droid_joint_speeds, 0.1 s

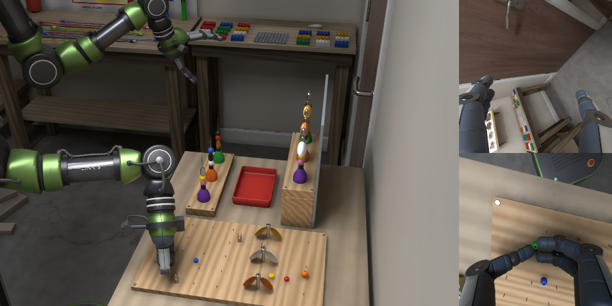R joints 11 -16 103 -42 -92 -83, 323 -347 0, -2 -4 -100, 28 96 -4, 2, tips 0 -10 129, 12 11 131, -12 7 130. L joints 0 9 109 0 -102 0, 642 221 226, 83 0 -56, -56 0 -83, 126, tips 0 75 145, 12 -74 147, -12 -74 147. Torso joints 778. Base. Camera 126 -1176 826, 33 78 -53, 92 -40 -1

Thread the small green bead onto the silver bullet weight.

[0.00, -0.01, 0.07, 0.00, -0.04, -0.04, 1.00, 0.000, 0.000, 0.000, 0.000, 0.000, 0.000, 0.000, 0.000, 0.000, 0.00, 0.00, 0.00, 0.00, 0.00, 0.00, 0.00, 0.000, 0.000, 0.000, 0.000, 0.000, 0.000, 0.000, 0.000, 0.000, 0.000, 0.000, 0.000, 0.00]
